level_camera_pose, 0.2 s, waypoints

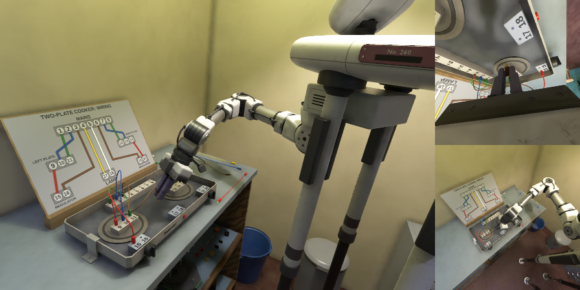R -144 434 677, -45 85 -27, 60 6 -79, 10. Base. Camera 539, 3 35 94, 100 -9 0
R464608419455585473560506421010 B500500500

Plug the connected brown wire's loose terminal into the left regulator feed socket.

R462608404448579467557504418000
